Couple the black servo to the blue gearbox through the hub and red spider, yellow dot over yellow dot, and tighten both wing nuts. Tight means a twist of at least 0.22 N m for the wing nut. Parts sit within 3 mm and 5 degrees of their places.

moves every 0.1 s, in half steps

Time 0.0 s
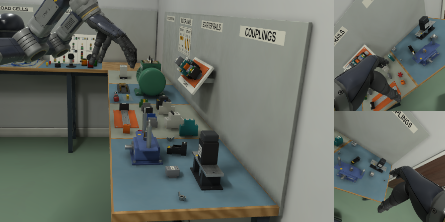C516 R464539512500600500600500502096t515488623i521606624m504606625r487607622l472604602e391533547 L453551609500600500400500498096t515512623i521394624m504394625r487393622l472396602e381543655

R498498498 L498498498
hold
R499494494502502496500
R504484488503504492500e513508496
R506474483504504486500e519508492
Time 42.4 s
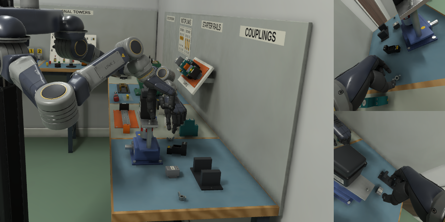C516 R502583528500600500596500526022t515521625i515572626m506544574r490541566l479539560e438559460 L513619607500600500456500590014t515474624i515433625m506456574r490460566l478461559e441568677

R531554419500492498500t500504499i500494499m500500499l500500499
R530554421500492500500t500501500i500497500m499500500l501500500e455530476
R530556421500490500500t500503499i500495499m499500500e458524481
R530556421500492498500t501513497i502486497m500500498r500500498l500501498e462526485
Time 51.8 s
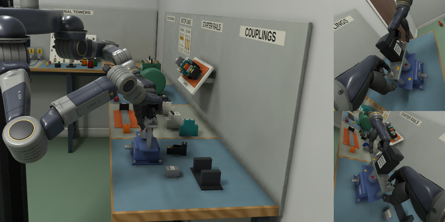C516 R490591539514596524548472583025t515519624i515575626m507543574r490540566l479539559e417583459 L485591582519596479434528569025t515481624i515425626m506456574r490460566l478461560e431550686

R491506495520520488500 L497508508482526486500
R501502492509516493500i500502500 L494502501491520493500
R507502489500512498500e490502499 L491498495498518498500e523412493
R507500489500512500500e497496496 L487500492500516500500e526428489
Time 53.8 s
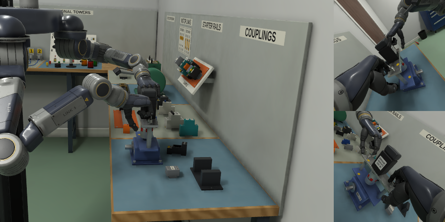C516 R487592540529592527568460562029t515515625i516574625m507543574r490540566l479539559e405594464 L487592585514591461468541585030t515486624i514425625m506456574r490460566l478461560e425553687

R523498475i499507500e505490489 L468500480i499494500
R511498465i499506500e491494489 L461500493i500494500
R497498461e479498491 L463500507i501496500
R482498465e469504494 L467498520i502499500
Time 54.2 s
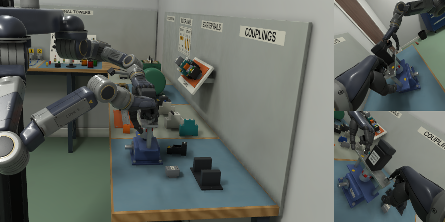C516 R490592534530592527568460562034t515515624i516584625m507543574r490540566l479539559e404593462 L481592584514591461468541585034t515486624i513416625m506456574r490460566l478461560e421551688

R471498476i499498500e466508498 L480498528i502502500
R465498489i499496500e468510500 L494498531i502505500
R474498499i500494500e480506501 L501498524i501507500
R488498500i500493500e492502501 Li501508500
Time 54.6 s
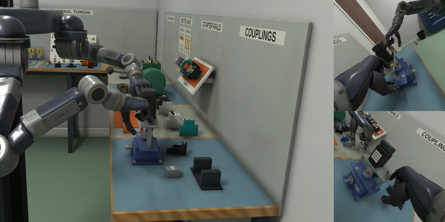C516 R485592530530592527568460561034t515514624i514584625m507543574r490540566l479539559e397594462 L479592589514591461469541585035t515486624i516416625m506456574r490460566l478461560e414554689

Ri501493500e498500498 Li500507500
Li500506500
R498500500i502496501 Li499505499
L500500502
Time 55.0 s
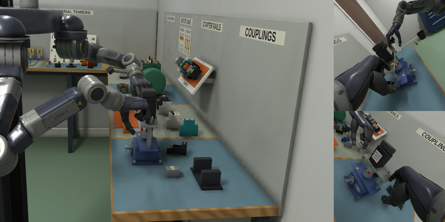C516 R484592530530592527568460561031t515514624i514578625m507543574r490540566l479539559e397594462 L479592589514591461469541585031t515486624i516423625m506456574r490460566l478461560e414554689

R489500507 L507500507
R478500517i501499500 L521498513i499500500
R478500527 L529498508500500500500i499499500
R491500535500500500500i501501500 L533500496
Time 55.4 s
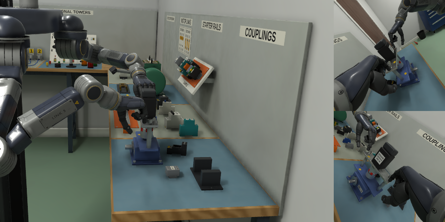C516 R482592533530592527568460561030t515515625i515576626m507543574r490540566l479539559e396596463 L483592591514591461469541586031t515486624i516424625m506456574r490460566l478461560e416555688

R508500535 L527500481i498498501e545490494
R521498529i500503500 L518498470i498497501
R528498516i500505500 L504500466i498496501
R532500504i500507500 L490500464i499494500
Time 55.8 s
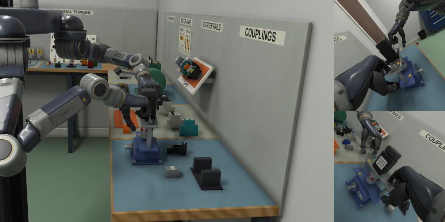C516 R485592539530592527568460561029t515515625i516574625m507543574r490540566l479539559e403595464 L487592586514591461468541585030t515486624i514424626m506456574r490460566l478461560e424553687

R528500489i499508500 L475500473i500494500
R523498475i499507500 L466498484
R511498465 L462498497i501496500e481486506
R497498461 L461498509
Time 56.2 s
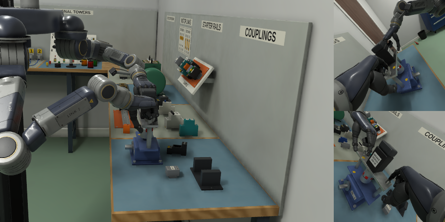C516 R490592537529592527568460561033t515515625i516582626m507543574r490540566l479539559e405593463 L483592583514591461468541585033t515486624i514419626m506456574r490460566l478461560e424550688

R482498467i499500499 L469498520
R471498476i498498499 L480500530i502502500
R465498489i499495500e468506498 L496500534i501505500
R463498503i500494500e474506501 L510498532i501507500
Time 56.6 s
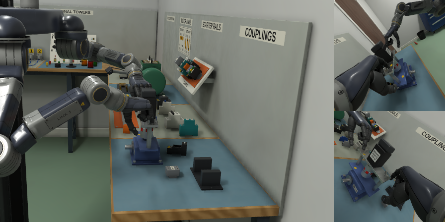C516 R486592530530592527568460561035t515514624i514585625m507543574r490540566l479539559e398595462 L479592588514591461468541586035t515486624i515415625m506456574r490460566l478461560e415553689

R470498516i501493500 L524498521i500508500
R478500527i502493500 L533500510
R493500535 L535500496i499505499
R507500537i502498501 L532500484
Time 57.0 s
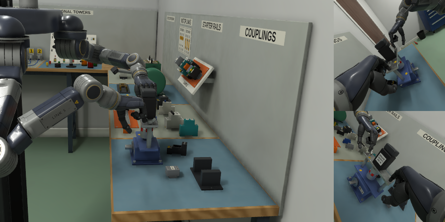C516 R481592535530592527568460561030t515514624i514576625m507543574r490540566l479539559e397596464 L484592590513591461469541586031t515486624i516424625m506456574r490460566l478461560e418555688

R521500529 L520500472e545480496
R528500518i501503501 L506500467i498497500e541476495
R532500504i500505501 L490500466i498495501e527482497
R532500490i499507501 L476500471i498493501
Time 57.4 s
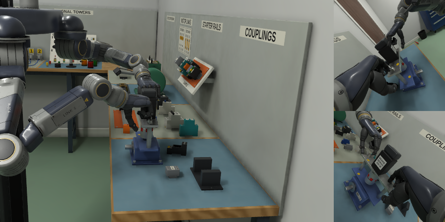C516 R487592539530592527568460561029t515515625i516574625m507543574r490540566l479539559e405595464 L487592584514591461468541585030t515486624i515426624m506456574r490460566l478461560e426552687

R523500477i499508500 L466498482i499493501
R511498465 L460498495i500493501
R497498463i499504499 L463498509
R482498465 L469498522i502499500
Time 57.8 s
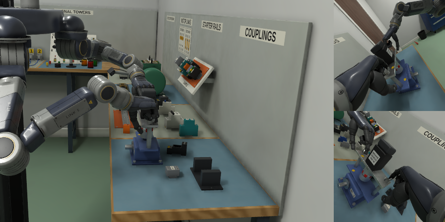C516 R490592535530592527568460561033t515515625i516583626m507543574r490540566l479539559e404594462 L482592583514591461468541585034t515486624i513417626m506456574r490460566l478461560e422550688

R471498476i498499500 L482498530i502502500
R463498487i499496500e466506498 L496498534i502505500
R464498501i500494500 L512500530i501507500
R468498516i501492500 L523500523i501508500
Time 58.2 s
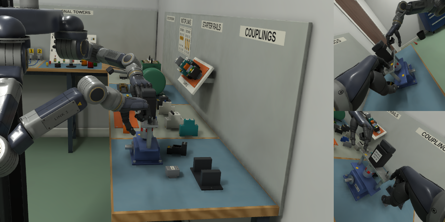C516 R485592530530592527568460561035t515514624i513585625m507543574r490540566l479539559e397595462 L479592589514591461469541586035t515486624i516415626m506456574r490460566l478461560e414554689

R480500528i501493500 L533500510i500507499e525498497
R493500535i501495500 L537500497i499506499
R507500537i502497500 L532500484
R518500533 L522500473i498499500
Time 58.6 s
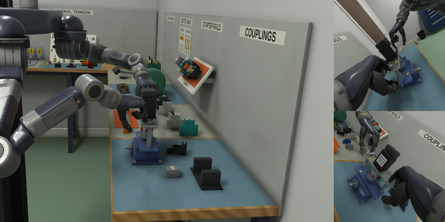C516 R482592537530592527568460561030t515514625i514575625m507543574r490540566l479539559e399596464 L486592589513591461469541586030t515486624i516426625m506456574r490460566l478461560e421554688

R528500518i501502501 L506500469i498496501
R532500504i501505501 L490500466i498494501
R530500490i500507501 L478498471i498493501
R523500477i499507500 L466498480i499493500
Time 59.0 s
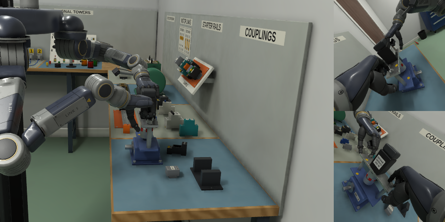C516 R488592539529592527568460561029t515515625i517575626m507543574r490540566l479539559e405595464 L486592583514591461468541585030t515486624i514425625m506456574r490460566l478461560e426552687

R513498465i499507500 L462498495i500493500e483486504
R499498462 L463498507i501495500
R482498465i498502500 L471498521
R471498474 L480498530i502502500
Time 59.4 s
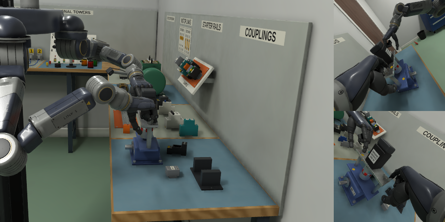C516 R489592532530592527568460561034t515515625i516584626m507543574r490540566l479539559e402594463 L480592585514591461468541585035t515486624i514414625m506456574r490460566l478461560e419551689

R465498487i499497500e468504498 L496498534i502505500
R464498501i500495500e474506501 L512498532i502507500
R470500516i501493500e485508506 L525500521i501508500
R478500527i501492500 L533500510i499508500
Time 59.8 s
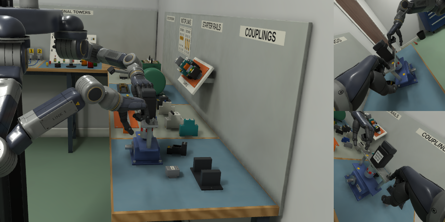C516 R483592532530591527569460561034t515514624i514583625m507543574r490540566l479539559e396596463 L481592590513591461469541586034t515486624i517418625m506456574r490460566l478461560e415554689

R491500535 L535500496i499506500
R505500537i501497500 L532500484
R520500531i502500500 L520500472i498500500e547480494
R530498520 L506500467i498497500e541476495
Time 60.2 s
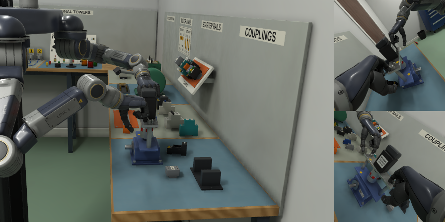C516 R483592538530592527568460561029t515515625i515573625m507543574r490540566l479539559e401596465 L487592588514591461469541586029t515486624i516428625m506456574r490460566l478461560e423553688

R532500504i501505500 L490500466i498494500e529480496
R532500490i500507501 L478498471i498492501e514484498
R521498476i499508501 L466498482i499491501
R511498465 L461498493
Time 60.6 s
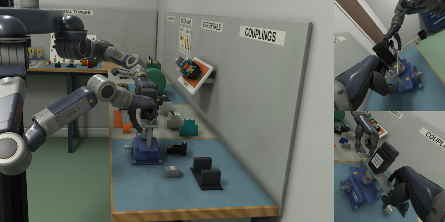C516 R490593538529592527568460562031t515515625i517578626m507543574r490540566l479539559e405594464 L484592583514591461468541585032t515486624i513422626m506456574r490460566l478461560e425550688

R498498466i498505500 L465498504i501496500
R489498472 L472498511i502499500
R484498482i498499499 L482500516i502502500
R481498488i499494499 L488500517i503505500
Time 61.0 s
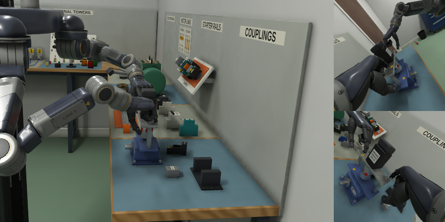C516 R489593533530592527568460561036t515515624i515587626m507543574r490540566l479539559e402594463 L480592585514591461468541585036t515486624i513413625m506456574r490460566l478461560e419551689

R483498490i499492499 L490498513i503508500
Ri500490500 Li502511500
Ri501488500 Li502514500
Ri502486500 Li502516499
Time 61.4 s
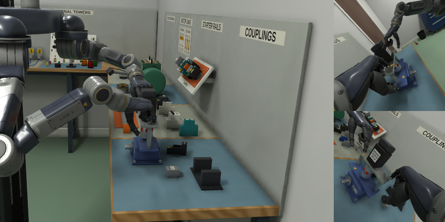C516 R488593532530592527568460561036t515514624i513588625m507543574r490540566l479539559e400595463 L480593586514591461468541585037t515486624i515411625m506456574r490460566l478461560e417552689

Ri502485500 Li502518499
Ri502484500 Li502519499
Rt500497500i501489500 Lt500503500i501513500
R496492499i502487500 L492492499t500497500i500508500
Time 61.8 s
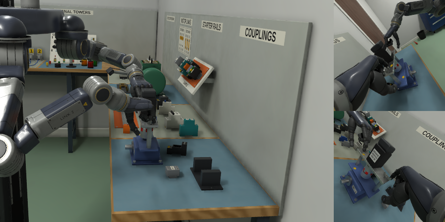C516 R488593532530592527568460561035t515514624i514586625m507543574r490540566l479539559e400595463 L480593586514591461468541586036t515486624i516415625m506456574r490460566l478461560e417552689

R504484501i502486500 L493484491t500502500i499505500
R508470503 L493470489e516470502
R504456502i501490499 L495456491i500504500e514468500
R498460500 L497462496t500502500i500501500e506498497
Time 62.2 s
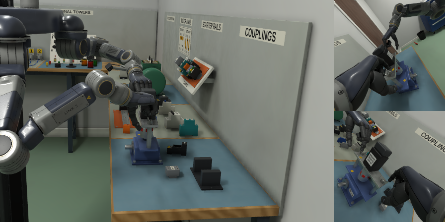C516 R490587532530592527568460561032t515512624i516573625m507543574r490540566l479539559e405591461 L479587584514591462468541586035t515488624i515419625m506456574r490460566l478461560e420546689

R498480500i499504500 Li500499500e499540494
Ri499509501 Li500498500e493566491
Ri499509501 Le494574485
L498498500e494576481
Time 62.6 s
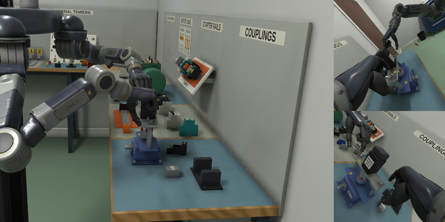C516 R490585532530592527568460561035t515512625i515580626m507543574r490540566l479539559e407590460 L479585584514591461469541585037t515489624i515418625m506456574r490460566l478461560e419558688

Ri500502500 Le497576475
Le498576469
Le501574464
Le503572460
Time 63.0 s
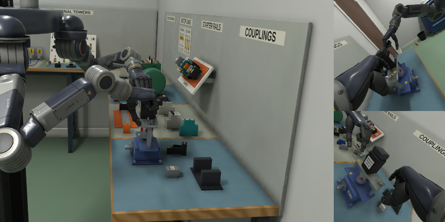C516 R490585532530592527568460561036t515511624i515582626m507543574r490540566l479539559e407590460 L479585584514591461468541585037t515489624i515418625m506456574r490460566l478461560e417575681

Le504570456
Rt500499500i500501500 L498498500i500499500e506566450
R499484494500502502500t500493500i500507500 L498482504502498500500t500507500i500493500e515544462
R500460488498504504500 L496460512506494503500e527500493
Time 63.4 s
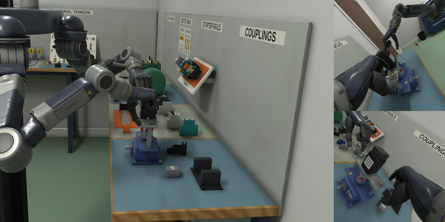C516 R490584532530592527568460561037t515511624i515582626m507543574r490540566l479539559e408589459 L479584584514591461468541585037t515489624i515417625m506456574r490460566l478461560e418588672

R501448476493510507500 L494448528511490505500
R503448462490518513500 L494448546515482508500
R504450452490524517500i500501500e535426466 L493450554519478508500
R504452450488524519500e534422468 L491452555521476511500
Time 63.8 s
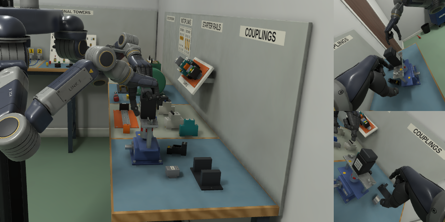C516 R490573524524596518579471554047t515504624i515589626m507543574r490540566l479539559e415576453 L478572594513596473455529585047t515496624i515411625m506456574r490460566l478461560e423577679

R504458454488520517500 L492458549517478510500
R503466462490516513500 L495468540513484508500
R501478476493512509500 L497480526510490503500
R499490490
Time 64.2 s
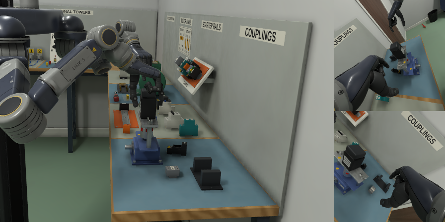C516 R491566515515599508588483545047t515504624i515589626m507543574r490540566l479539559e420564449 L477565603510598485443518580047t515496624i515411625m506456574r490460566l478461560e424565684

L498498502
hold
hold
hold
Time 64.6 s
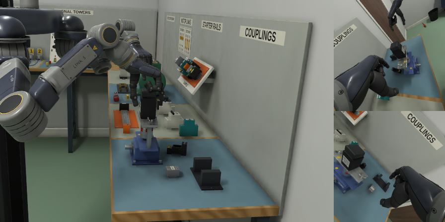C516 R491565515515599507588483544047t515504624i515589626m507543574r490540566l479539559e420564449 L477565603510598486443518580047t515496624i515411625m506456574r490460566l478461560e424565685

hold
hold
R498500500
hold
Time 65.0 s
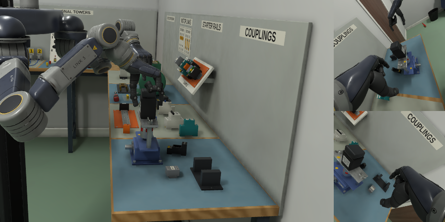C516 R491565515515599507588483545047t515504624i515589626m507543574r490540566l479539559e420564449 L477565603510598486443518580047t515496624i515411625m506456574r490460566l478461560e424565685

R498500500
hold
hold
hold
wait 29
done
